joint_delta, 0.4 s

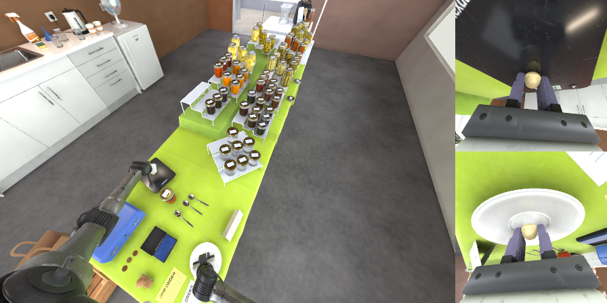R joints 13 7 -94 91 -6 -66 52, 171 123 29, 29 31 -91, -71 70 1, 25. L joints 5 38 4 54 32 -46 20, 414 662 41, 32 27 -91, -65 76 0, 26. Torso joints 503. Base. Head 27 55. Camera 224 33 901, 51 26 -82, 45 -89 0

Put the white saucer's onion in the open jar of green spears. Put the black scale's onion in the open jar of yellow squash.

R501502501512502490497499 L493504503516500490506498 B500500500 E499501
